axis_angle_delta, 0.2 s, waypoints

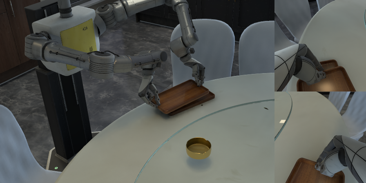R 559 64 66, 54 16 -83, -24 -91 -34, 0, tips 17 43 133, 18 59 134, 7 49 68, -11 47 60. L 630 343 66, 40 -41 -82, -23 -91 34, 0, tips 17 -42 134, 18 -59 135, 7 -49 68, -11 -47 60. Camera 1498 -1075 1030, -59 63 -51, 76 64 -8

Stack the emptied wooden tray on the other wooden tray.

right position: -0.7 3.4 -0.8; rotation: 0.08 -0.12 -0.99 3.2; thumb: 0.4 3.0 -1.6; index: 0.5 -2.9 -1.6; middle: 0.0 0.0 0.0; ring: 0.0 -0.1 0.0
left position: 1.0 2.9 -0.8; rotation: -0.01 -0.06 -1.00 3.5; thumb: 0.4 -3.3 -1.7; index: 0.7 3.1 -1.7; middle: 0.0 0.1 0.0; ring: 0.0 0.1 0.0
